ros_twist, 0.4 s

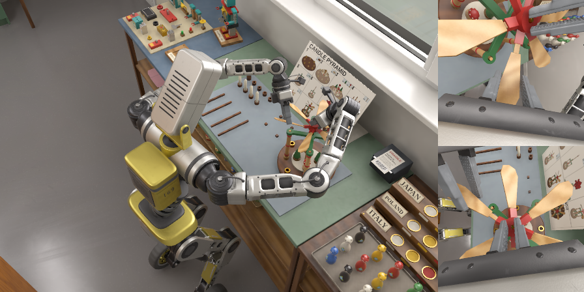R 535 -209 285, 2 58 -82, 100 -4 0, 13. L 467 -133 284, -23 -54 -81, -47 -67 58, 36. Base. Camera -423 -808 1508, 39 49 -78, 75 -66 -4

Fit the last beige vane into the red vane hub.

right_twist: {linear: {x: 0.000, y: 0.000, z: 0.000}, angular: {x: 0.00, y: 0.00, z: 0.00}}
right_gripper: {position: 0.013}
left_twist: {linear: {x: -0.007, y: -0.007, z: -0.011}, angular: {x: -0.10, y: -0.14, z: 0.14}}
left_gripper: {position: 0.026}
cmd_vel: {linear: {x: 0.000, y: 0.000}, angular: {z: 0.000}}
